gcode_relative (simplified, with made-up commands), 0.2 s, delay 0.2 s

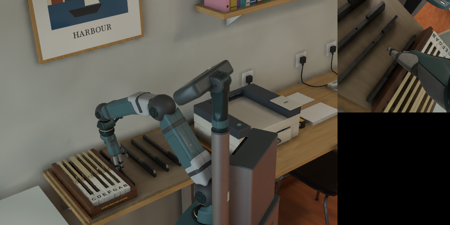R 613 -147 71, 52 -29 -80, -70 39 -60, 32, tips 69 87 87, 32 131 110, 5 139 116. Base. Camera -566 1290 1233, 46 -76 -47, -87 -49 -5

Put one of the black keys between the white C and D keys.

G91 G1 X0.0 Y0.0 Z0.0 A0.0 B0.0 C0.0 S96.0
M100 (thumb) -45.1 -54.1 -2.8
M100 (index) -0.9 -0.7 -0.7
M100 (middle) -0.4 -6.8 -2.6
